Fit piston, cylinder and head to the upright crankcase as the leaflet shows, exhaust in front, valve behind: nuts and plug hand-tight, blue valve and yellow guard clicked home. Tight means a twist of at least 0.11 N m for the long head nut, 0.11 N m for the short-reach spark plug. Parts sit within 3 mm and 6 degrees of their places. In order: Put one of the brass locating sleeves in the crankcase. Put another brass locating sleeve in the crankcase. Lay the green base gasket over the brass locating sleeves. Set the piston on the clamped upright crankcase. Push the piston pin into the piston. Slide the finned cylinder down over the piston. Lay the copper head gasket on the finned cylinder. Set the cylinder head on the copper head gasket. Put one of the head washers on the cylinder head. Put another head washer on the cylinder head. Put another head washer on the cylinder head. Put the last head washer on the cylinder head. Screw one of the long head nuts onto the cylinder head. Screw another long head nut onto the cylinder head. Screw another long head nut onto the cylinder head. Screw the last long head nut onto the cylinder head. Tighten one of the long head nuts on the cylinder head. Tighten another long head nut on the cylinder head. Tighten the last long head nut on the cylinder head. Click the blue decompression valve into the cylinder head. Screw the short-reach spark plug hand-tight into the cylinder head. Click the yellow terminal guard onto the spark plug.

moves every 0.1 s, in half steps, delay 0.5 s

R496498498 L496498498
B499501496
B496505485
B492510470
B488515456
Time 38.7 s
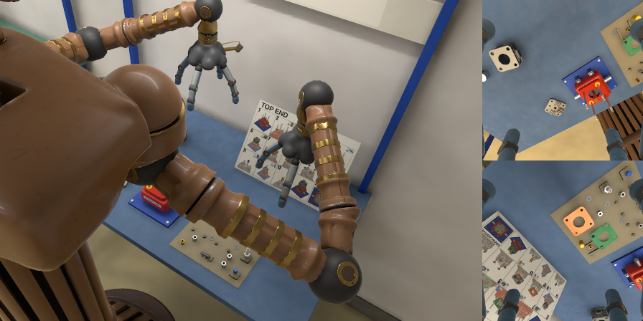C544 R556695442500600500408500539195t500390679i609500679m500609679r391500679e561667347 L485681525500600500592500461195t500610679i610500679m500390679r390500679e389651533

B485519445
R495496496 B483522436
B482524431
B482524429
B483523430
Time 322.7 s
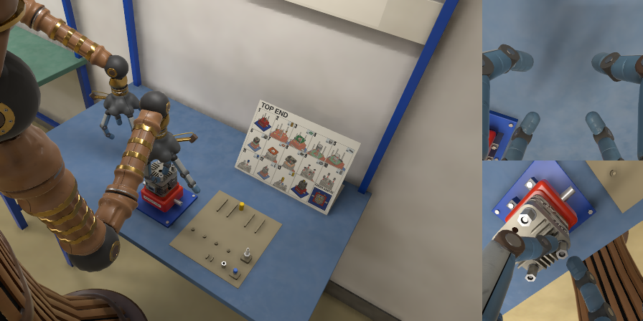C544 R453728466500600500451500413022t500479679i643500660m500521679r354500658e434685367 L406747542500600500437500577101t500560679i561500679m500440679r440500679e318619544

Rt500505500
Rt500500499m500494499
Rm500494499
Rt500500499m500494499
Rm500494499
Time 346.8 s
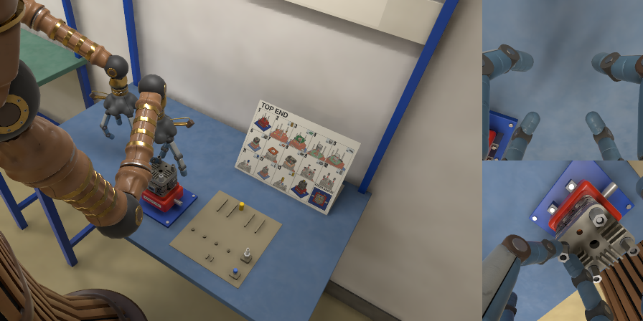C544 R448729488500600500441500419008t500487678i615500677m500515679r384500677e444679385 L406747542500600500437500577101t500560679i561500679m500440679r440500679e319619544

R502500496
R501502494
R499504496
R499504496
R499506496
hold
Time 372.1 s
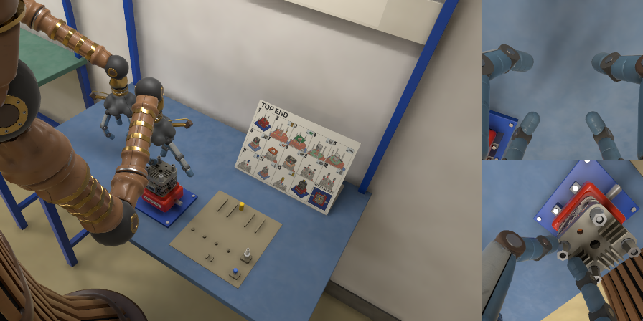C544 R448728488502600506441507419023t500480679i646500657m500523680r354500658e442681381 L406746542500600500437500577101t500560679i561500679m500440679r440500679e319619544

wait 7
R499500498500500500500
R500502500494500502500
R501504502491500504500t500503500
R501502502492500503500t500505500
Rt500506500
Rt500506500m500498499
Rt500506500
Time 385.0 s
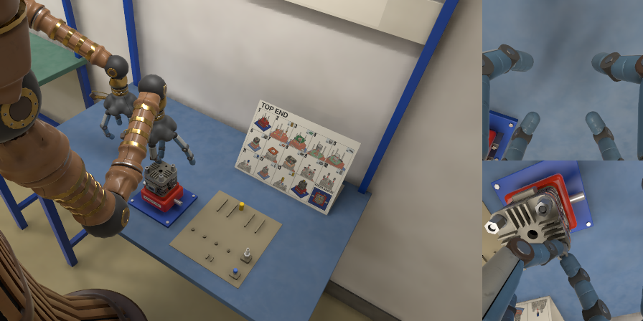C544 R448729488501600500520500598003t500488679i620500676m498511678r384500677e435680386 L406747542500600500437500577101t500560679i561500679m500440679r440500679e318619544

R498498501501594502500
R498498501501592502500
R498498501501592502500
R498498501500594500500
R498498501502594499500
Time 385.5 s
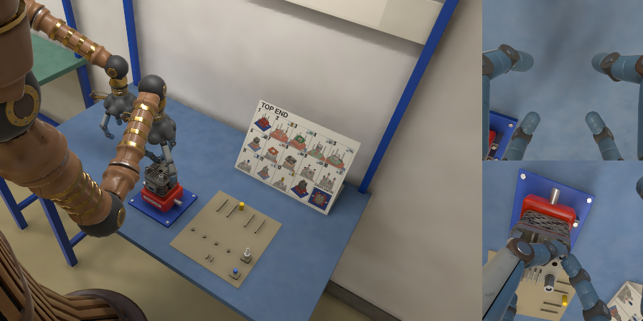C544 R448729488500600500589500545004t500489679i616500677m498513679r385500677e433681386 L406747542500600500437500577101t500560679i561500679m500440679r440500679e318619544

R498498501503594500500
R500498500501592502500m503482490
R500498500501576502500
R499498498502556499500t499509495m501486493
R499498498502532499500t500503499m500495498
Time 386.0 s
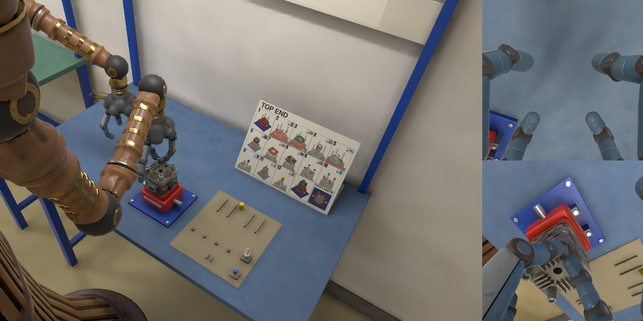C544 R448729488500600500594500466007t500488679i615500677m499515680r385500677e431681387 L406747542500600500437500577101t500560679i561500679m500440679r440500679e318619544

Rt500499500m499500500
Rm499501500
Rt500498499m499502499
Rt500498499m500502499
Rt500493500i510500495m500505499r490500495
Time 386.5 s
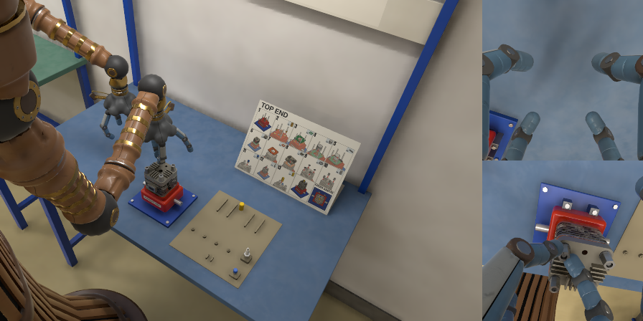C544 R447729488500600500542500409009t500488679i615500677m500516680r385500677e429681387 L406747542500600500437500577101t500560679i561500679m500440679r440500679e318619544

Ri517500491r484500492
Ri517500490m500502499r478500487
Ri516500489r484500490
R500498497500494500500i514500490m500499500r488500491
R500498497500458500500r492500494
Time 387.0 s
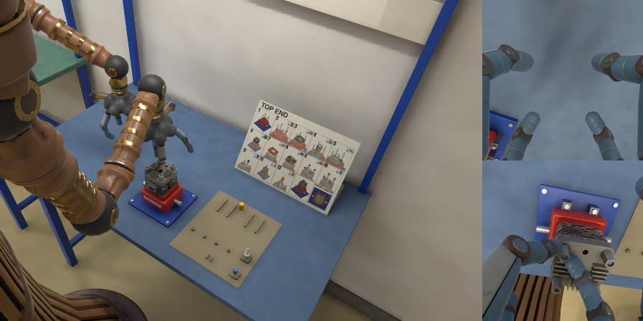C544 R447729488500600501540500409015t500485679i615500677m500519680r385500677e429681387 L406747542500600500437500577101t500560679i561500679m500440679r440500679e318619544

R500496497500422500500i507500494r493500495
R500496497500406500500i504500497
R499496498500402500500r498500498
R500496497500402500500
R499498496502402499500r499500499
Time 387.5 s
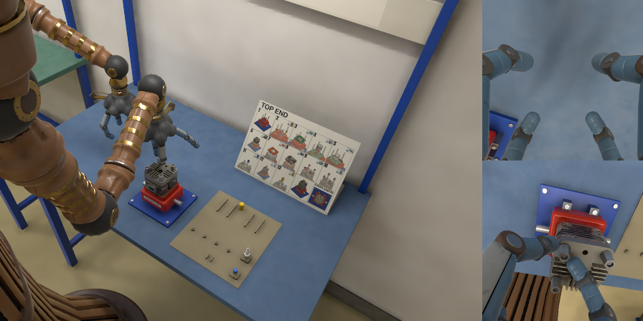C544 R447729488500600501546500411022t500479679i640500662m500521679r360500662e429681387 L406747542500600500437500577101t500560679i561500679m500440679r440500679e318619544

R499498496502404499500r495500496
R500498497500404500500r495500496
R500498497500402500500r498500498
R500498497499402498500
R499498498499404498500r499500499
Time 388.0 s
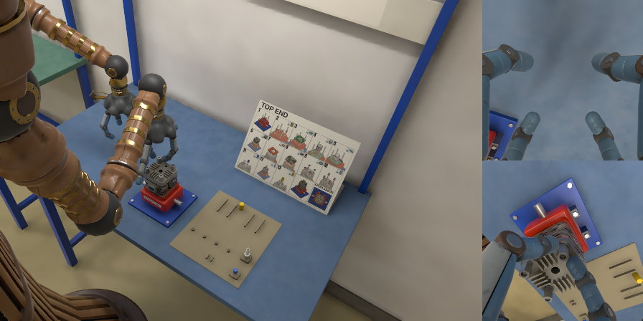C544 R447728488500600500596500473022t500479679i646500658m500521679r357500660e431681387 L406747542500600500437500577101t500560679i561500679m500440679r440500679e318619544

R499498498500404500500
R499500496500404500500
R499500496502404499500
R500498497502402499500
R500498497499402498500
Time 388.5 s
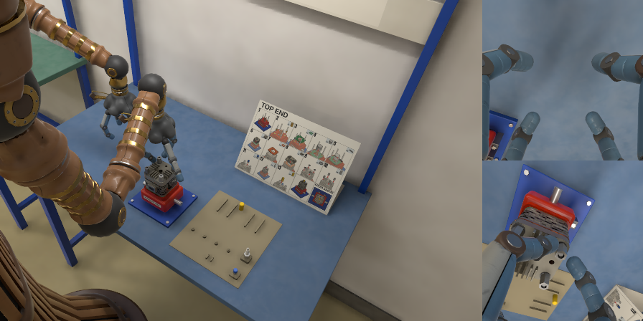C544 R447728488500600500572499569022t500480679i645500658m500521679r356500660e433681387 L406747542500600500437500577101t500560679i561500679m500440679r440500679e318619544

R500498497499404498500
R500500497500404500500
R499500496500404500500
R499498496500402500500
R499498496502402499500
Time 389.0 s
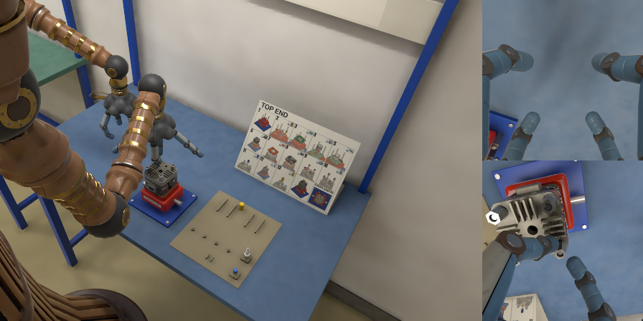C544 R447728488500600501497499600021t500480679i645500658m500521679r355500659e436681386 L406747542500600500437500577101t500560679i561500679m500440679r440500679e318619544

R499498496502404499500
R498498497499404498500
R499498498499404498500
R502498499502404499500
R502498496502402499500
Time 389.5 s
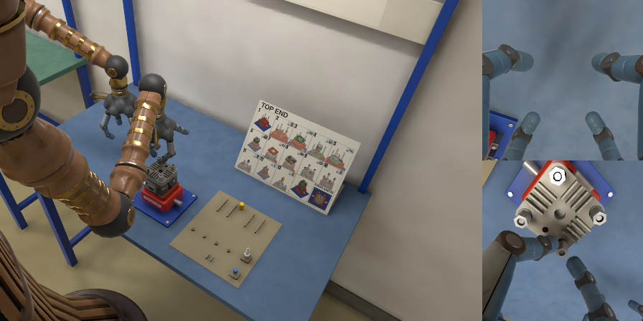C544 R448728488500600501412500548022t500479679i645500658m500521679r355500659e439680386 L406747542500600500437500577101t500560679i561500679m500440679r440500679e318619544

R499498496500410500500
R499498496500420500500
R500498497500446500500e504498505
R499500496500478500500
R498500497
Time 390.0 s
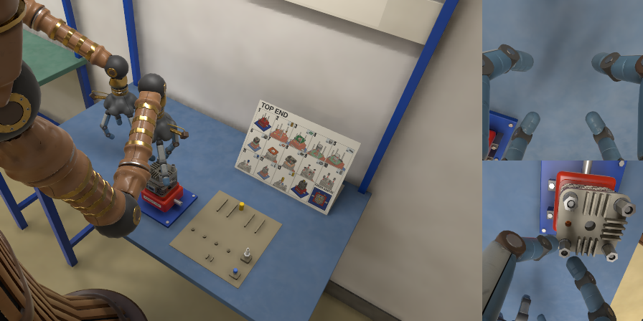C544 R447728489500600501409501458022t500479679i645500658m500521679r355500659e442680386 L406747542500600500437500577101t500560679i561500679m500440679r440500679e318619544

hold
R500498497
hold
R499500496
R499502496t500501500m500499500r499500499
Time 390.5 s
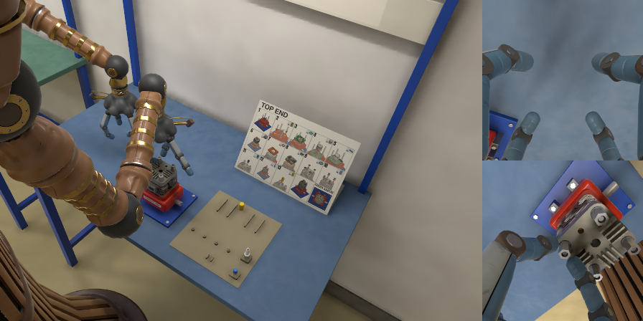C544 R447728488500600500441500419021t500479679i645500658m500521679r355500659e444679386 L406747542500600500437500577101t500560679i561500679m500440679r440500679e318619544

R500502497t500506500m500494500
hold
Rt500506500m500494500
Rt500506499m500494499
Rt500506499m500493499
R499500496t500504498m500493497
Rt500509494i498500502m500486491r501500501
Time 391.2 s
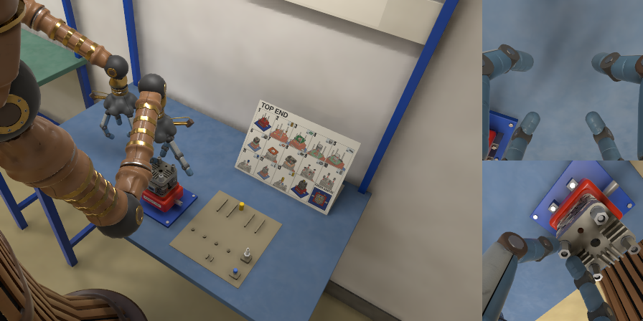C544 R447728488500600500441500419016t500483679i645500658m500518679r356500659e444679386 L406746542500600500437500577101t500560679i561500679m500440679r440500679e318619544

Rt500514491i494500505m500479486r505500504
R500498497500516500500t500516490i490500508m500478485r509500507
R500498497500544500500i491500507m500478486r509500507
R499498496500570500500i492500506r508500506
R499498496500588500500t500515491i492500506r508500505
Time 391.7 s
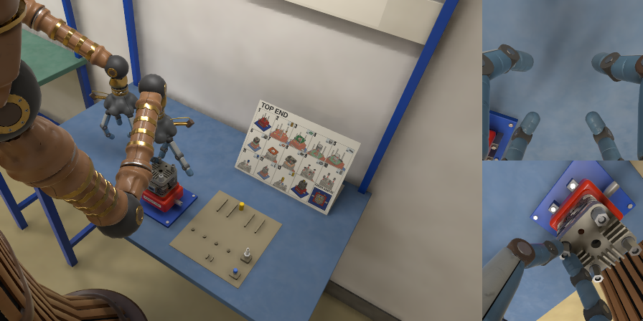C544 R448729488500600500441500419006t500488679i645500658m500514680r356500659e444679386 L406747542500600500437500577101t500560679i561500679m500440679r440500679e318619544

R499498496500594500500i492500505r508500505
R498498497501596502500i494500504r507500504
R498498497501596502500r508500504
R498498497500594500500t500517490i496500502r507500504
R498498497500594500500i497500501r506500503
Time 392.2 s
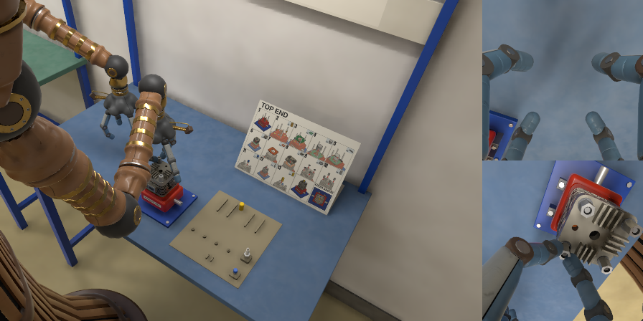C544 R448729488500600500414500449007t500487679i634500668m500514679r367500668e443680386 L406747542500600500437500577101t500560679i561500679m500440679r440500679e318619544

R495498496501594502500i498500501m499478486r506500503
R495498496501594502500i496500502r504500502
R496498498501594502500
R494498499501594502500r502500501
R494498499501594502500i497500501
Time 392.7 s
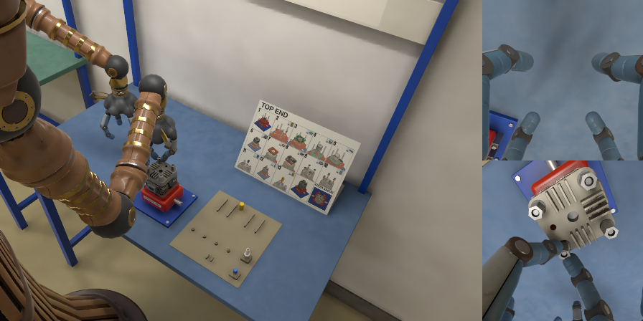C544 R448729488500600501407500537008t500487679i625500673m500514679r378500675e439680386 L406747542500600500437500577101t500560679i561500679m500440679r440500679e318619544

R494498499501594502500
R496498501501594502500i497500501
R496498501501596502500i497500501m501480488
R496498501501596502500
R496498501501594502500
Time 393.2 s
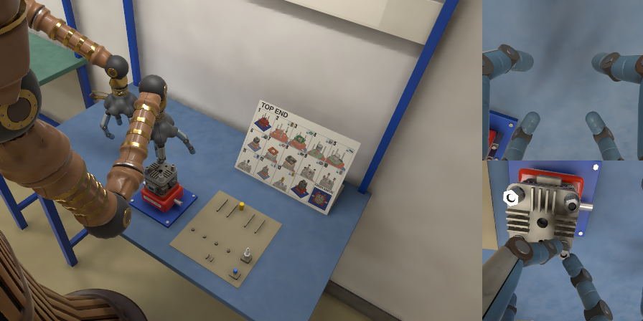C544 R448729488501600501473499596008t500487680i621500675m499514679r383500677e436681386 L406746542500600500437500577101t500560679i561500679m500440679r440500679e318619544

R494498502501594502500
R495498504501592502500m497480488
R495498504503588500500t500515490m494481488
R498496501502580499500
R502498496500566500500
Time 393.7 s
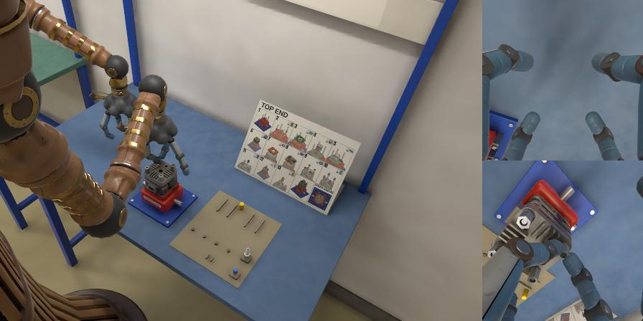C544 R448729488500600500560500580005t500488679i616500677m502513679r384500677e434681386 L406746542500600500437500577101t500560679i561500679m500440679r440500679e318619544

R502498496501548502500
R502498496500524500500t501514491m491481487
Rt500514492m494479487
R504498495500500500500
hold
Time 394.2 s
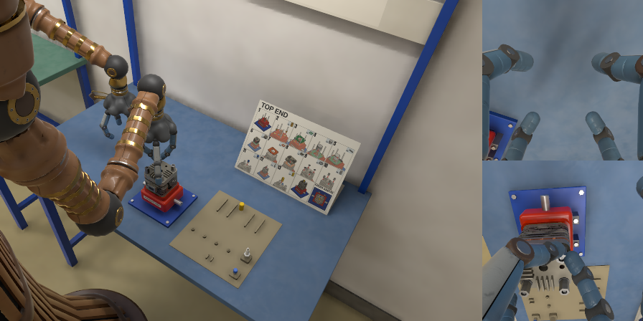C544 R447729489500600500599500511002t500490678i616500677m505512678r384500677e432681387 L405747542500600500437500577101t500560679i561500679m500440679r440500679e318619544

R503498493502508499500
R503498493500524500500
R503498493500538500500
R504498495500540500500
R503498493500532500500
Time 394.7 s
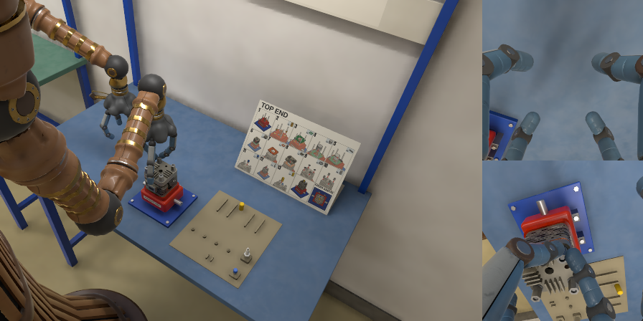C544 R447729489500600500600500494000t500489678i616500677m509508676r384500677e431681387 L406747542500600500437500577101t500560679i561500679m500440679r440500679e318619544

R504498492t500514491m491492495
hold
Rt500498501i515500492m490512508r485500491
Ri530500481m490508508r470500480
R499498496500500500500
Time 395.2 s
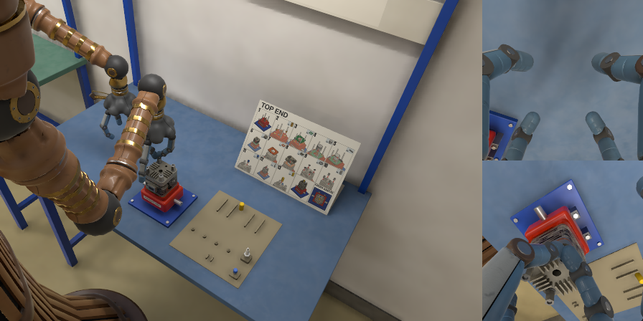C544 R447729489500600501595501468000t500490678i616500677m509499671r384500677e431681387 L406747542500600500437500577101t500560679i561500679m500440679r440500679e318619544

Rt500501500
Rt500508496i502500498m492502501r498500498
Rt500515492i496500503m492493495r507500506
Rt500516491i494500505m496491493r507500506
Rt500508494i498500502m496499498r503500502
